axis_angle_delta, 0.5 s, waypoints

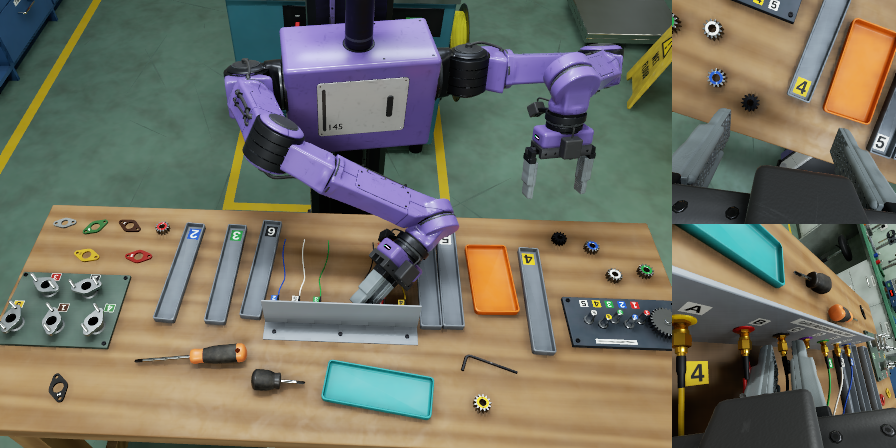R 559 -60 39, 53 -74 -42, -9 -54 84, 16. L 418 331 154, 37 0 -93, 0 -100 0, 94. Base. Camera 1093 -171 950, -62 7 -78, 12 99 0

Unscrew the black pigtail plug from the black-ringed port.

right position: 0.1 0.2 0.1; rotation: 0.99 -0.15 0.01 45.7; gripper: 1.5
left position: 0.1 0.0 -0.1; rotation: -0.50 0.42 -0.75 0.6
base: 0.0 0.0 0.0
